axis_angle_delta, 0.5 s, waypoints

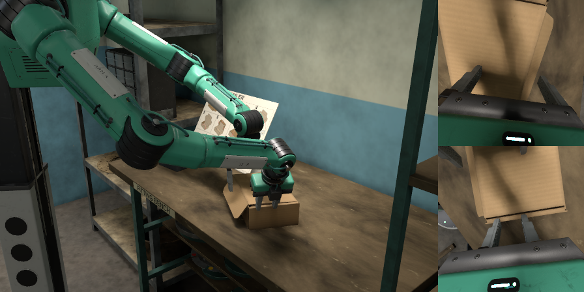R 638 -180 85, -5 42 -91, 99 12 0, 39. L 604 -53 90, 2 0 -100, -99 -10 -2, 110. Base. Camera 429 -1245 669, 6 94 -35, 100 -7 -1

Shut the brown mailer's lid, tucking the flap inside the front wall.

right position: -0.7 -0.3 2.8; rotation: -0.91 0.35 -0.24 0.5; gripper: 4.0
left position: 0.7 1.3 2.6; rotation: 0.02 0.23 0.97 5.2; gripper: 11.0
base: 0.0 0.0 0.0
